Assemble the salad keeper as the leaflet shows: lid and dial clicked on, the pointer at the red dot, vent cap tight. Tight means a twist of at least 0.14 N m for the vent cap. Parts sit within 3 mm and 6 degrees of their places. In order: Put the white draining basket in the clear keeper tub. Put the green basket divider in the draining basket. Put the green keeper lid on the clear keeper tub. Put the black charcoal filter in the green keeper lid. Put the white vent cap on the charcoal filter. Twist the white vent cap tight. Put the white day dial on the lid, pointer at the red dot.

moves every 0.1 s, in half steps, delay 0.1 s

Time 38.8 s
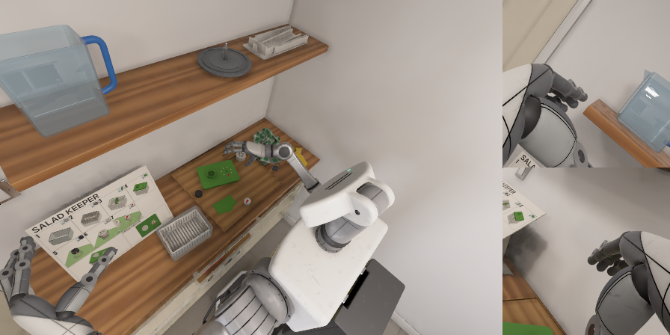C552 R513716429439579507421439509104t508484629i525619631m506619632r489620628e627732387 L437613283490515598597524506104t509510633i525388635m506387635r489387631e451693211

R489484484504498511500e501500498
R480474474507494518500e501500496
R473464464508494526500e501502493
R470456454507496533500e503504490
R469448448505498536500e505506486
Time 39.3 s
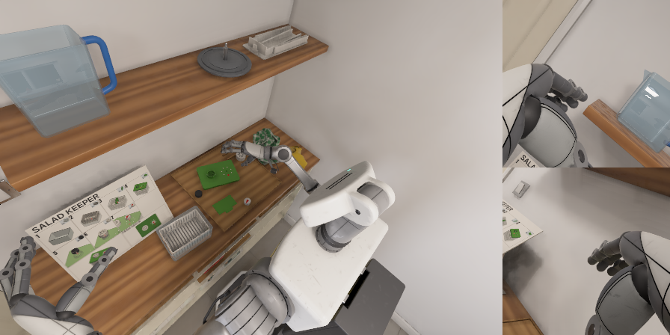C552 R509711425431572508428431505104t508484629i525619631m506619632r489620628e628732386 L437612283490515598597524506104t509510633i525388635m506387635r489387631e451693211

R474444449502504540500e504506485
R478444453498510542500e505506481
R487450462491516541500e504508478
R494464472486522535500e505508474
R499486484479528527500e504510472
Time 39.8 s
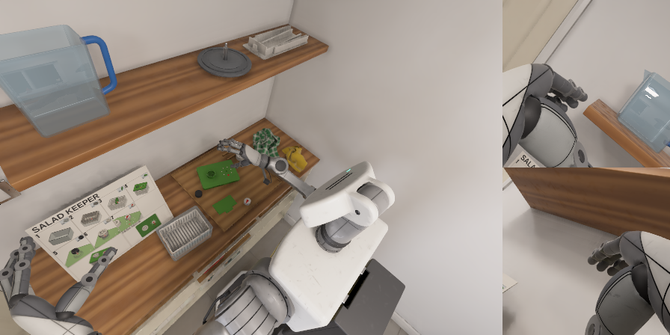C552 R501695412410542513459409507104t508484629i525619631m506619632r489620628e630733382 L437613283490515598597524506104t509510633i525388635m506387635r489387631e451693211

R506510492473534515500e503512470
R511538496469536501500e506510469
R514572495465536486500e508506471
R521594486466534476500e510506475
R527612475465530463500e510504480
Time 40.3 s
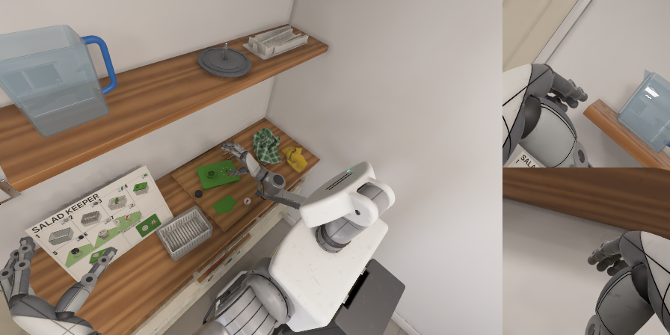C552 R501699411412538529474411537104t508484629i525619631m506619632r489620628e633735375 L437613283490515598597524506104t509510633i525388635m506387635r489387631e451693211

R531620463467522454500e509502482
R536618450470516451500e508500483
R541610443474510452500e507502488
R541594443479504456500e505502491
R538576448482500461500e503502492
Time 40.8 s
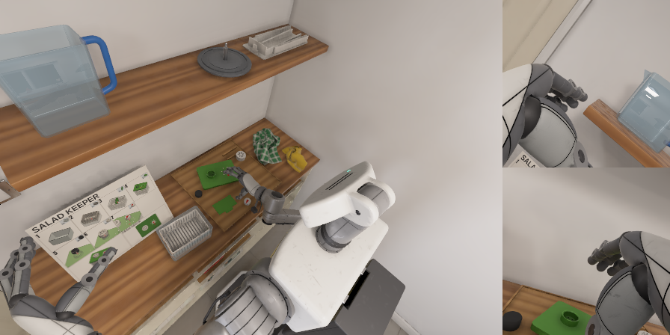C552 R511734400443577527455442568104t508484629i525619631m506619632r489620628e636735370 L437613283490515598597524506104t509510633i525388635m506387635r489387631e451693211

R533556457486498469500e501500496
R525536471492498478500e500500497
R514516485496500489500e497500500
R505504496498500496500e496500502
hold
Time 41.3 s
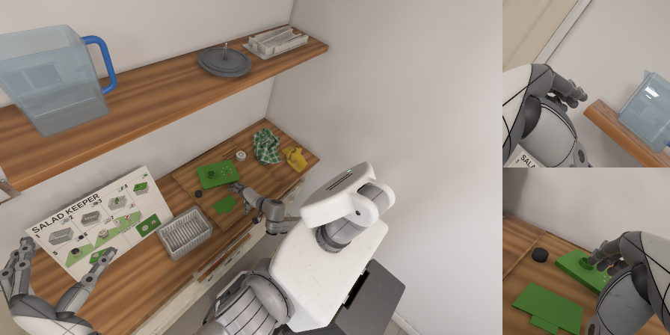C552 R519748390463591518444462573104t508484629i525619631m506619632r489620628e637735368 L437613283490515598597524506104t509510633i525388635m506387635r489387631e451693211

hold
hold
Rm500499500
R503498500t500501501i498498501m499487502r500492502
Rt500503502i495496502m498456491r499462500
Rt501505503i493494503m499437468r499430474
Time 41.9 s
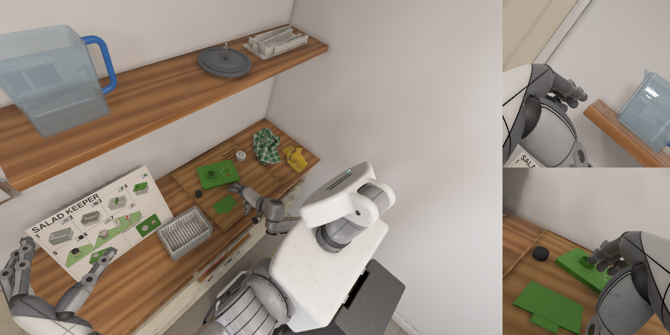C552 R519748390463591518443463573104t508484630i524619631m506616632r489619628e637736368 L437613283490515598597524506104t509510633i525388635m506387635r489387631e451693211

Rt501507503i494495502m501447454r500436448
Rt500504502r500465451
Rm501492483r501492473
Rm501498493
Rm500499493r501500494
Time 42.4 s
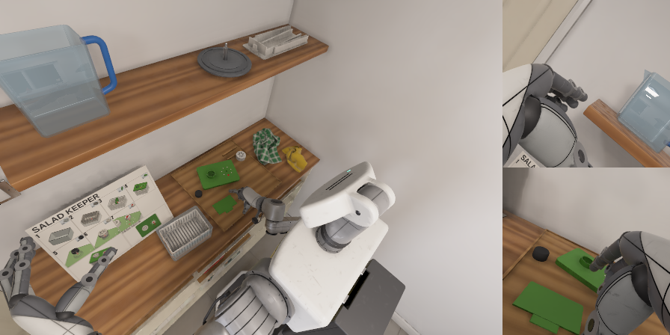C552 R519748390463591518443463573074t509490633i517612634m506549588r488543579e637736368 L437613283490515598597524506104t509510633i525388635m506387635r489387631e451693211

hold
hold
hold
hold
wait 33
R491500505496500495500t501504501i500493502
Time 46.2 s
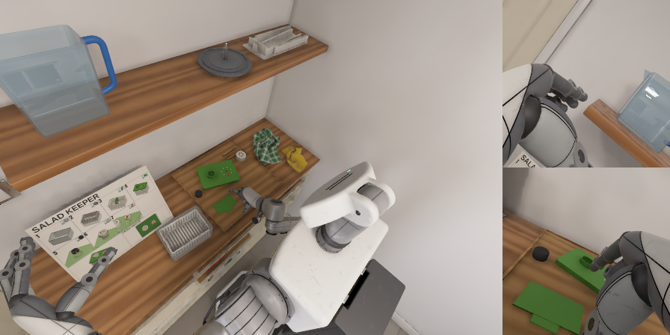C552 R519748390463591518443463573073t509490633i517612634m506547580r489543571e637736368 L437613283490515598597524506104t509510633i525388635m506387635r489387631e451693211

R478504508493500487500t501507501
R465510513490502480500i500494501
R458516515488502473500t500503501i500495501
R458522515486500469500t500509501i500489501m501500498r500501498
R462526513485500471500t500499500i500501500m501500500r500501500
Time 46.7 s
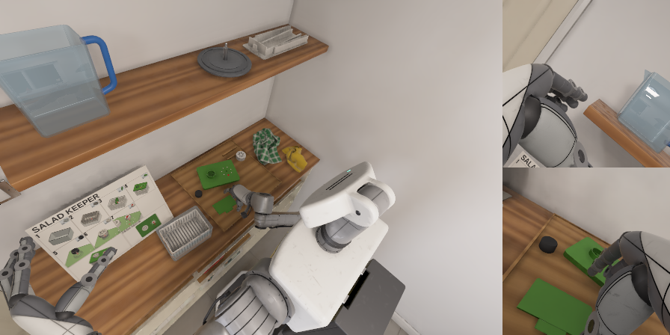C552 R511752392480597510439479576062t510496635i517603636m506547580r489543571e622738373 L437613283490515598597524506104t509510633i525388635m506387635r489387631e451693211

R471528511485500473500t500504500i500497500m500500499r500500499e426500526
R480530510490500477500t499494499i499506499m500500501r500500501
R489532504494500485500t499498500i500501500
R497532500t499504500i500495500m500500499r500500499
R503532500498500499500t500513501i501487501m500500496r500500497
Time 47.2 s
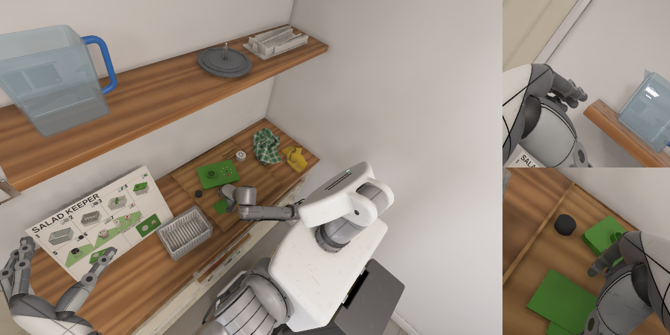C552 R505761394500600500437500577062t510497635i516603636m507547580r489544571e606739378 L437613283490516598597524506104t509510633i525388635m506387635r489387631e451693211

R504528501t500517501i501484501
R504516501t499494498i500509499m500500502r500500502
R503508500t498489498i499514498m500500504
Rt498487497i499516497
Rt499495499i500511498
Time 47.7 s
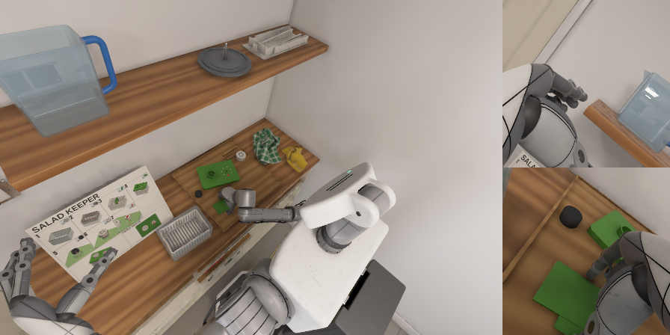C552 R505765394500600500436500577059t510499634i516602636m507547580r489544571e607739377 L437613283490515598597524506104t509510633i525388635m506387635r489387631e451693211

Rt500501500i500501500
Rt501506501i501492501
Rt501509501i500486501
R506500499t500505500i500491501
Rt500506500i500493501m500500499r500500499
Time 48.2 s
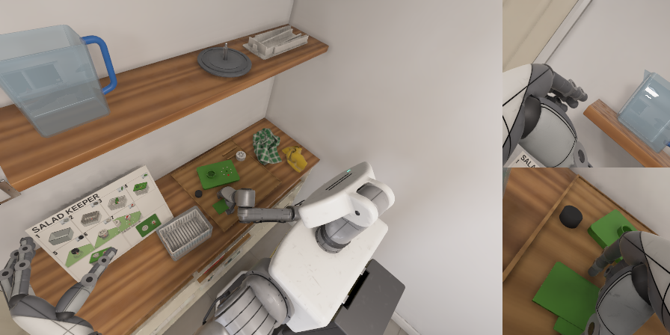C552 R505766394500600500436500577057t510501634i516602635m507547580r489544572e607739377 L437613283490515598597524506104t509510633i525388635m506387635r489387631e451693211

R503502500t501511500i501490501m500500497r500500497
Rt501513500i501487501m500500496
R503502500t500512500i501486501r500500497
Rt500510500i501488500m500500497r500500497
Rt500504500i501493500m500500497r500500497
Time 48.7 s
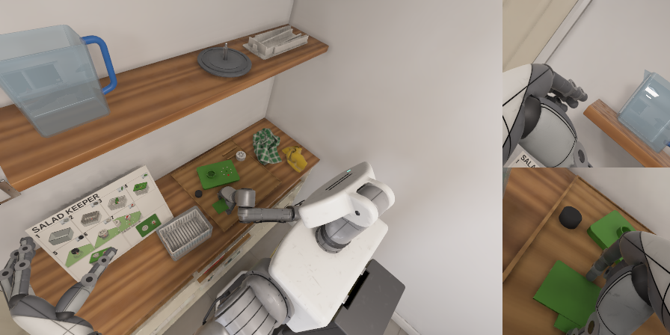C552 R505765394500600500436500577043t512511634i516595636m507547576r489544568e607739377 L437613283490515598597524506104t509510633i525388635m506387635r489387631e451693211

Rt500504500i501492500m500500497r500500497
Rt499501500i500497500m500500497r500500497
R504504501500492500500t499499500i500498500m500500497r500501497
R506504499500482500500t499498500i500499500r500501499
R506504499500474500500t499497500i500501500m500500501r500501501
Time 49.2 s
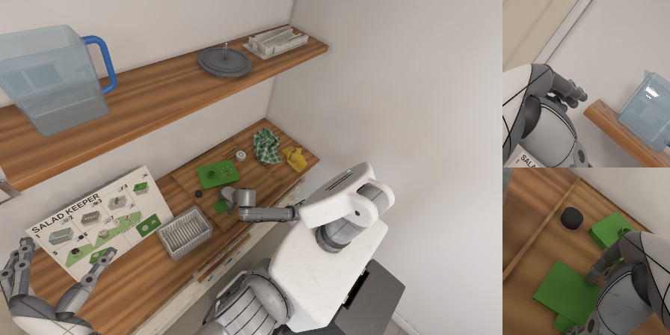C552 R505765394500600500434500575038t513514634i516590636m507547571r489544563e607739377 L437613283490515598597524506104t509510633i525388635m506387635r489387631e451693211

R504504501500470500500t499497500m500500503r500500502
R504504501498468499500t499497500i500502500m500500504r500500503
R503504500498466499500t499497500m500500503r500499503
R503504500499464502500t499497500i501502500m500500503
R504502501499464502500r500499502
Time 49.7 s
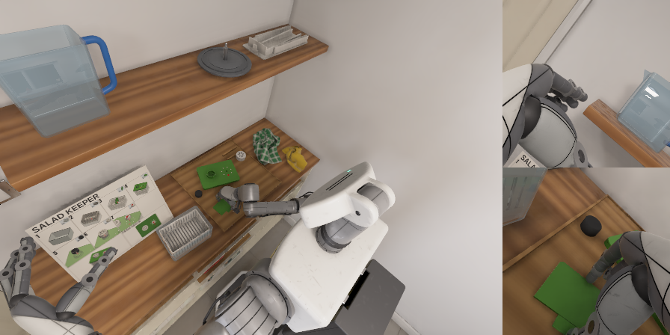C552 R505765394501600500415500553042t512511634i515592635m507547575r489544567e612735386 L437613283490515598597524506104t509510633i525388635m506387635r489387631e451693211

R506502499500462500500i501501500m500500502
R506502499499462502500r500500502e517466553
R504502501499464502500m500500501
R504502501499464502500m500500501
R504502501499464502500t500499500
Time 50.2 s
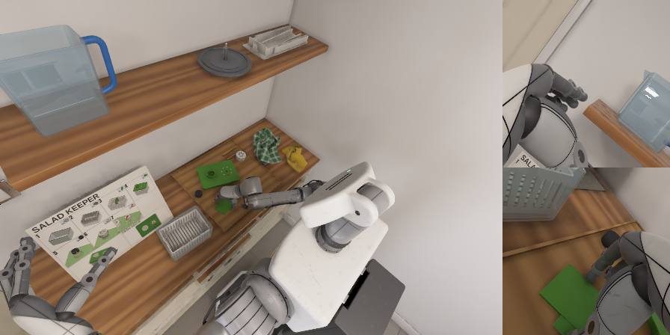C552 R505765394500600501403500525044t512510634i516594635m507547577r489544569e617728399 L437613283490515598597524506104t509510633i525388635m506387635r489387631e451693211

R504502501497464500500
R504502501497462500500
R504502501499462502500r500500501
R504502501499464502500m500500501
R504502501500464500500
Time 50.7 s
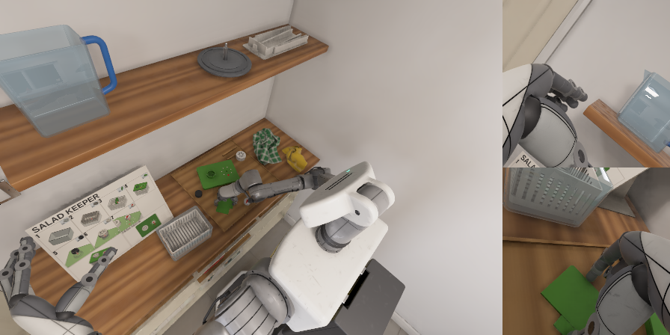C552 R506765394500600500401500488045t512509634i516594635m507547578r489544570e617717412 L437613283490515598597524506104t509510633i525388635m506387635r489387631e451693211

R504502501500464500500
R503502500497464500500
R504500501497464500500i501500500
R506500499499464502500
R503502500500468500500
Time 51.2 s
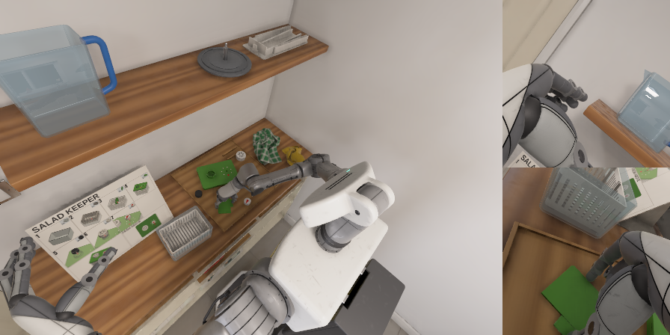C552 R506765394500600501410500457045t512509634i516594635m507547579r489544570e614706423 L437613283490515598597524506104t509510633i525388635m506387635r489387631e451693211

R503500500498472499500
R504500501497476500500
R504500501499480502500
R503500500500488500500
hold
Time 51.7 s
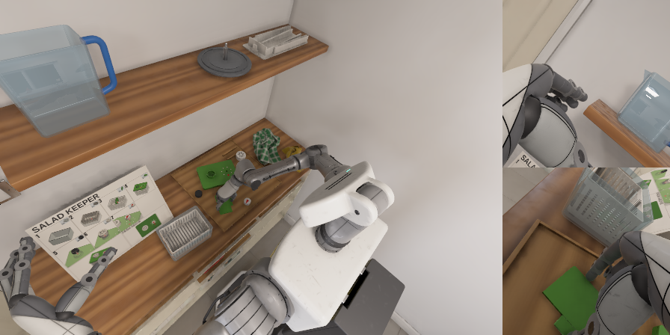C552 R506765394500600501422500438046t512509634i517594635m507547579r489544570e609698429 L437613283490515598597524506104t509510633i525388635m506387635r489387631e451693211

hold
R503502500
Rt500498500i500502501
Rt499493500i500506500m500500501r500500501
R503500500t499490500i500509500
R503482500t499490500i500509500
R504460501t499492500i500505500
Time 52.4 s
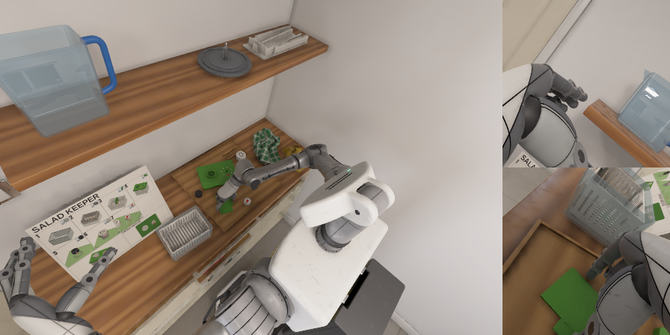C552 R506765394500600500422501437054t511503634i517600636m507547580r489544571e608698429 L437613283490515598597524506104t509510633i525388635m506387635r489387631e451693211

R506452502496510499500t500497500i500501500
R507456501491520498500t500501500
R510464503488528499500
R512470504486532499500
R515474504486532499500
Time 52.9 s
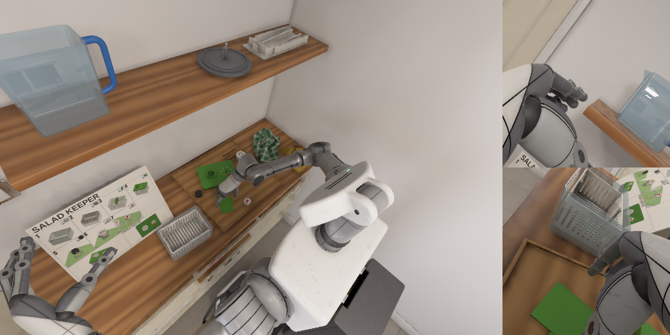C552 R507756394501600496416499445062t510498634i517604636m507547580r489544571e612695431 L437613283490515598597524506104t509510633i525388635m506387635r489387631e451693211

R515478504487532500500
R518482503486534502500
R518486503486534502500
R518486503488534503500
R519488505488534506500
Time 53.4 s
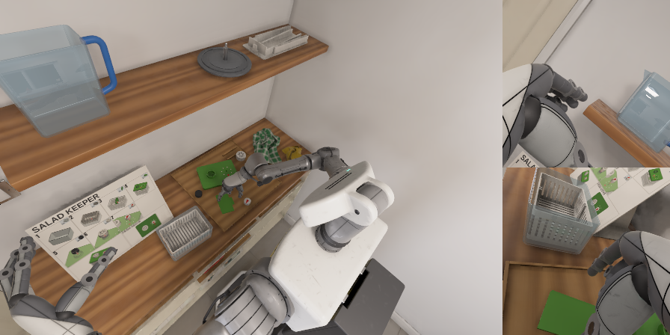C552 R511749394497598482403493478061t510498634i517604636m507547580r489544571e623698426 L437613283490515598597524506104t509510633i525388635m506387635r489387631e451693211

R520490503488532506500
R519492502488532506500
R519494502488534506500
R519496502489534507500
R519496502489532507500
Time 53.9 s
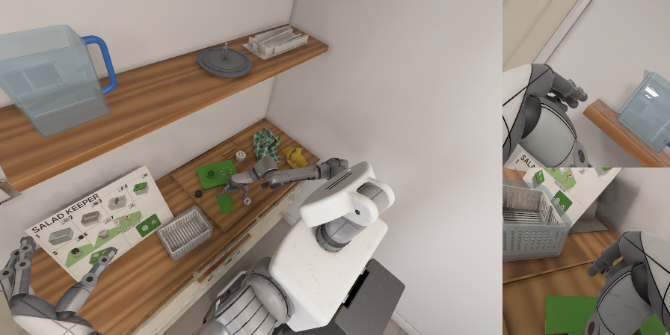C552 R515747395485595473401488510061t510498634i517604636m507547580r489544571e635706416 L437613283490515598597524506104t509510633i525388635m506387635r489387631e451693211

R520498500489532507500
R522500502491534508500
R520500500491534511500
R520500500491534511500
R521502499493534509500
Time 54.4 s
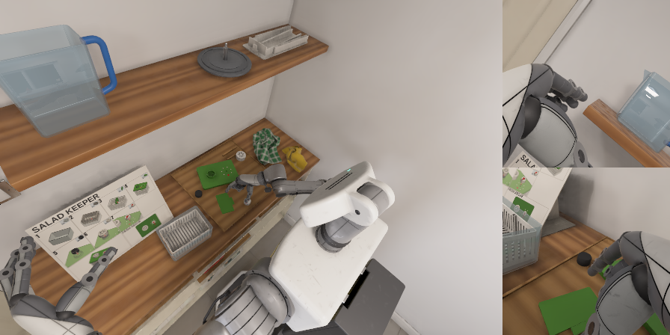C552 R519746396469590470411483541061t510498634i517604636m507547580r489544571e645717398 L437613283490515598597524506104t509510633i525388635m506387635r489387631e451693211

R521504499494534511500
R518504499495534514500
R518506499495534514500
R520508498496534512500
R520508498496534512500
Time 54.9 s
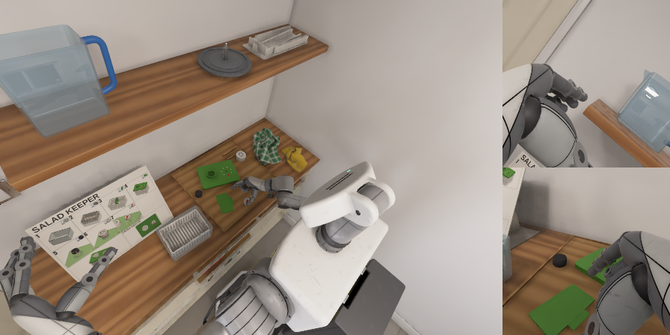C552 R522746397453585476428479566061t510498634i517604636m507547580r489544571e649729371 L437613283490515598597524506104t509510633i525388635m506387635r489387631e451693211

R517508498497534513500
R517510498497534513500
R517512498497534513500
R515514497500532513500e464504373
R514514495501530511500e465498389
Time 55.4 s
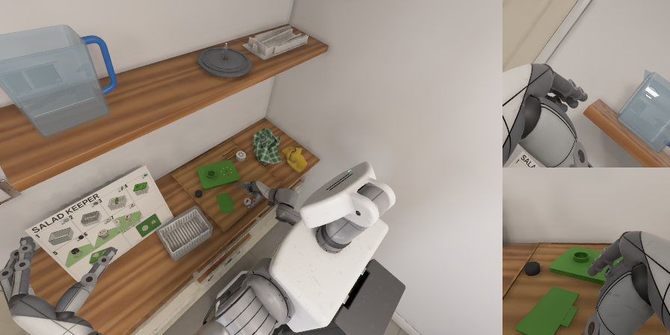C552 R527748397438578490455475586061t510498634i517604636m507547580r489544571e645735338 L437613283490516598597524506104t509510633i525388635m506387635r489387631e451693211

R510512497501524508500e469496416
R507510498502516507500e477496444
R504506498502508504500
hold
hold
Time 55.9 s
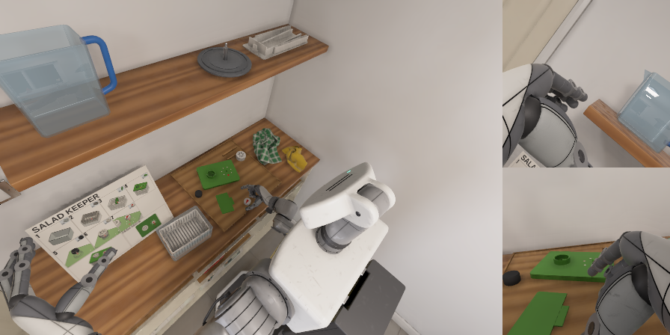C552 R529751397431572505477471593061t510498634i517604636m507547580r489544571e639734319 L437613283490515598597524506104t509510633i525388635m506387635r489387631e450693211

hold
R493500502497500498500t500501500i500499500
R485500506495498494500t501504500i500495500e495512542
R478502508493496489500t501508500i499492500e500516571
R473504512493496487500t502510498i500490498e495518585
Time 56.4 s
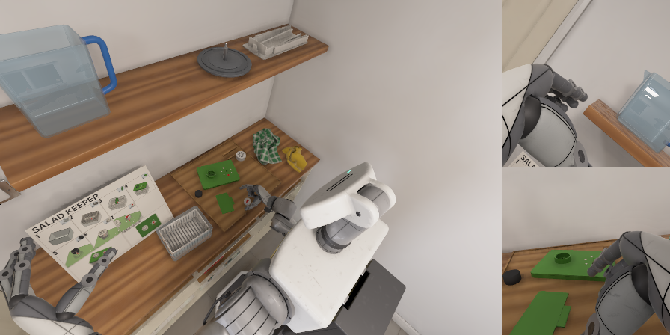C552 R527751397432573504477473594060t510499634i517603636m507547580r489544571e638735322 L437612283490515598597524506104t509510633i525388635m506387635r489387631e451693211

R467508513492496484500t502510494i500490494e478520581
R467510513492496481500t502510491i500490491
R466514511490494480500t501504495i500496495
R469516511489494481500t501504495i500496495
R471518511489496481500t500502500i500498500
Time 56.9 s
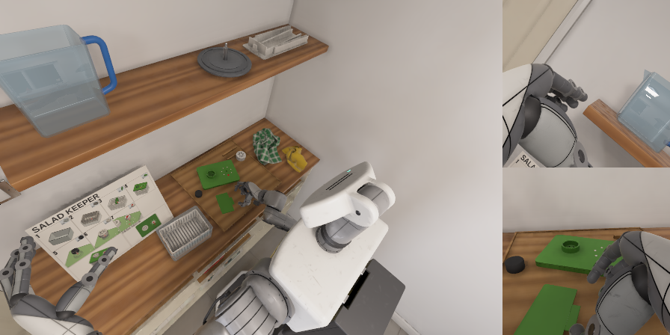C552 R519754400443582496470484594036t513515627i516587628m507547580r489544571e631740342 L437613283490516598597524506104t509510633i525388635m506387635r489387631e451693211

R474518510489496481500t500499500i500499499
R479520507491496483500t500501500
R488520506494496485500t500503501i501496499m500500499r500500499
R495520504t500501499i500500498m500500501r500499500
R500520500498498496500t500501500i500499500m500500501
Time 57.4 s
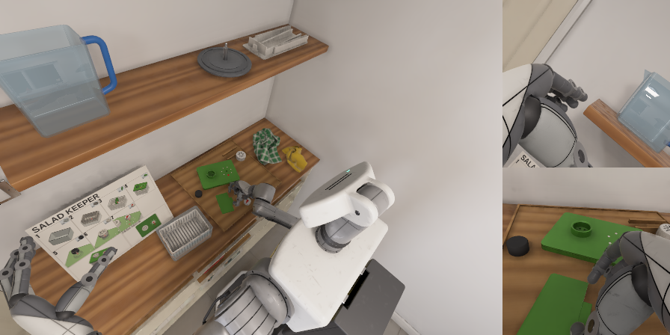C552 R512760402457589486465498594034t514516625i516585626m507547580r489544571e620743353 L437613283490516598597524506104t509510633i525388635m506387635r489387631e451693211

R504522498t500504499i500497500m500500499r500500499
R503522500t500499500i500499500m500500499r500501500
R502520501t500502500i500497499m500500499r500501499
R502516501t500504499i501496498m500500497r500500497e506498502
R503510500t500499499i500503500m500500501r500500501
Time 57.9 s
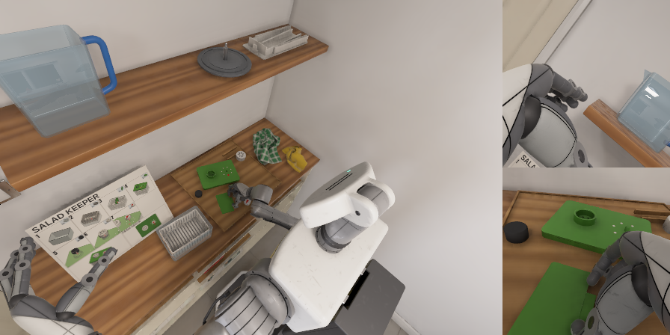C552 R512766402461590484464501593029t514518625i517581625m507547579r489544570e620743353 L437613283490515598597524506104t509510633i525388635m506387635r489387631e451693211

Rt500498499
Rt499496499
Rt499496500i499503500r500500501
Rt500499499i499501499
R503502500t501505499i500497499
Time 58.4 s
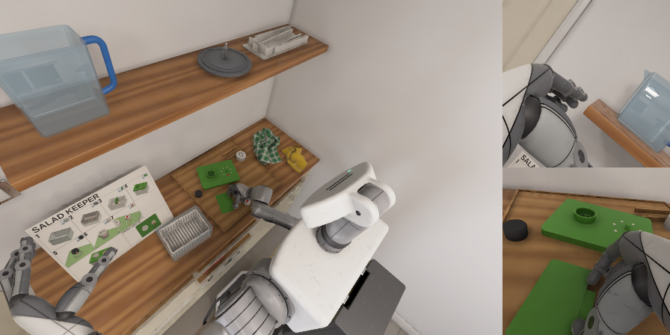C552 R512767402460590484464500593029t514519623i517582624m507547580r489544571e621742353 L437613283490515598597524506104t509510633i525388635m506387635r489387631e451693211

Rt501505500
R503500500i501495500
Rt499498500i500495500
Ri500495500
Ri500495500
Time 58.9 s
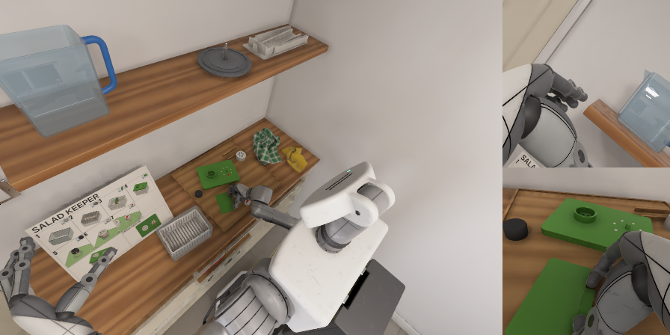C552 R512768402460590484464500593024t515521622i517576623m507547580r489544571e621742353 L437613283490515598597524506104t509510633i525388635m506387635r489387631e451693211

Ri501495500
R503500500i501495500
Ri501495500
R503502500t500503500i500498499
Rt501508499i501495498m500500498r500500498
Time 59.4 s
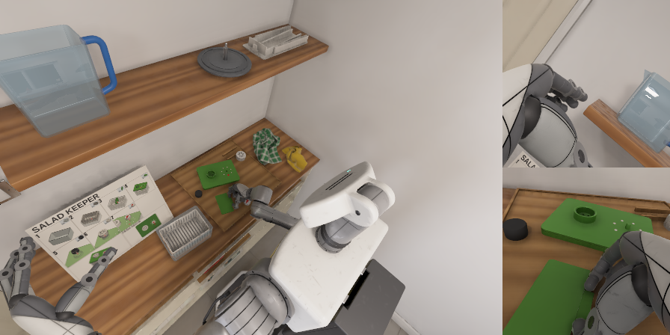C552 R512768402460590484464500593024t514519622i518571624m507547580r489544571e621742353 L437613283490515598597524506104t509510633i525388635m506387635r489387631e451693211

R503504500t501513498i501491496m500500496r500500497
Rt501514498i501489496r500500497
Rt501514498m500500497r500500497
Rt501514498i502488495m500500497r500500497
Rt501514498m500500497r500500497
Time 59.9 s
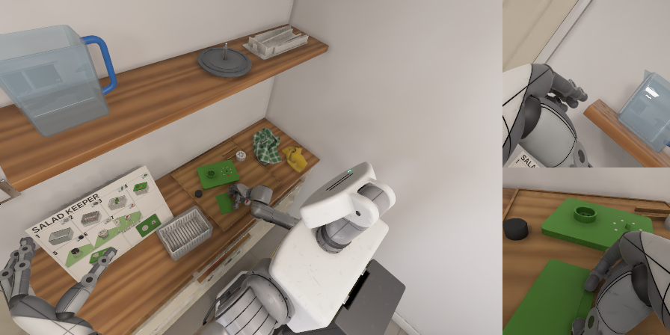C552 R512768402460590484464500593024t515519622i518571624m507547576r489544568e621742353 L437613283490515598597524506104t509510633i525388635m506387635r489387631e451693211

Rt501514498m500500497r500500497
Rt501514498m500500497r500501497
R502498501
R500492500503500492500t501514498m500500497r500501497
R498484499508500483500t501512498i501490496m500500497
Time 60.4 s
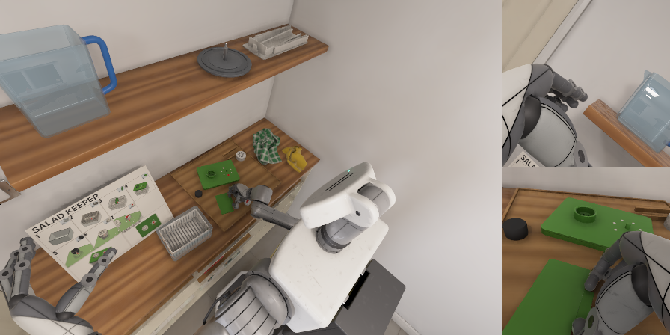C552 R512768402461591484464501593024t515519622i518571624m507547571r489545563e621742353 L437613283490515598597524506104t509510633i525388635m506387635r489387631e451693211

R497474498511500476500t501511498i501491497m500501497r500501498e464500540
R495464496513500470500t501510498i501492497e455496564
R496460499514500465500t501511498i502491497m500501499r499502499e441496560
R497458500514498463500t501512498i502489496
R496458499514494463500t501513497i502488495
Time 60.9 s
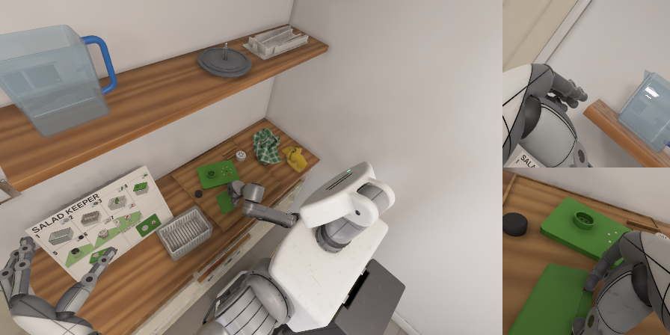C552 R512760402486599495464500593018t515524622i519567623m507548568r489547560e611742363 L437613283490515598597524506104t509510633i525388635m506387635r489387631e451693211

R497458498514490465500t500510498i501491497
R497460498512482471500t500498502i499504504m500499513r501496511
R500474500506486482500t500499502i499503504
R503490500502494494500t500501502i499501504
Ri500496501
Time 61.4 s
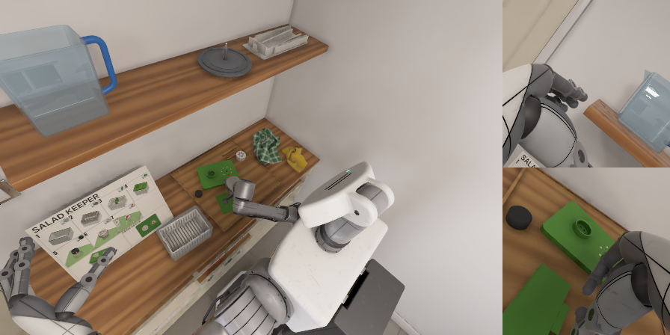C552 R511752402510599505455500589007t517531622i519563623m507547579r489543570e597740372 L437613283490515598597524506104t509510633i525388635m506387635r489387631e451693211

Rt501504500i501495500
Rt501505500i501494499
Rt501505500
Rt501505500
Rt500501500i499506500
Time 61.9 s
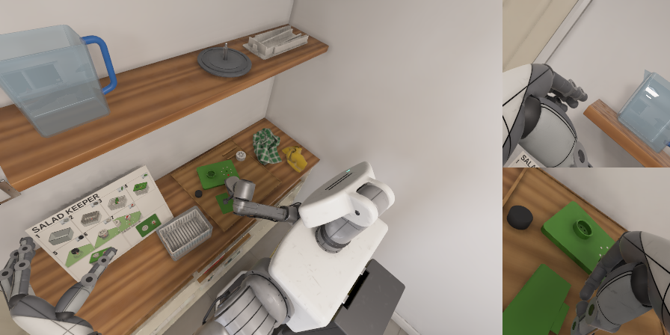C552 R511752402509599505454500589000t518539622i520556623m507547580r489543571e597740373 L437613283490515598597524506104t509510633i525388635m506387635r489387631e451693211

R504500501498500506500t499496500i498511500
R507500501495502514500t499492500i498513500
R509502502490502520500t498490500i498512500
R509506502487502523500t498489500i498511500
R510508503488502526500t498489500i499511500
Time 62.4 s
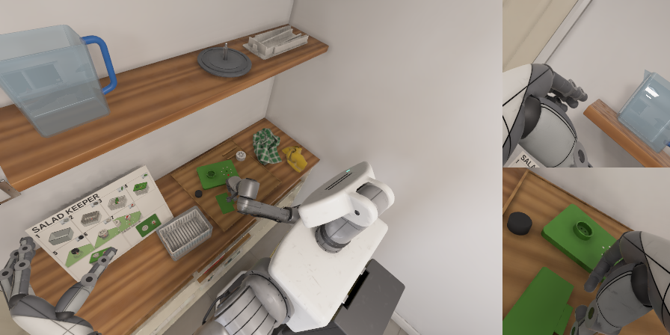C552 R512752402501600501455500589009t517533622i518569623m507548581r489543571e601741370 L437613283490515598597524506104t509510633i525388635m506387635r489387631e451693211

R510510503486502527500t498489500i499511500
R510512503487502530500t498491501i499508501
R510514503487502530500t499495501
R509514502488502529500
R509516502488502529500e548496477
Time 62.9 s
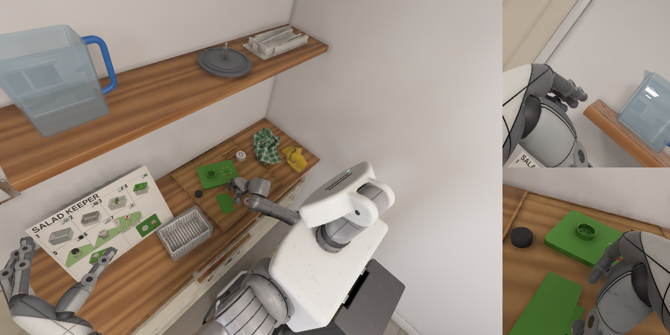C552 R512756402474596487457500590031t514518623i516584624m507548581r489543571e614742363 L437613283490515598597524506104t509510633i525388635m506387635r489387631e451693211

R510520503485502529500
R510522503486502527500
R509522502490502525500
R507522501491502521500
R504524501495502514500
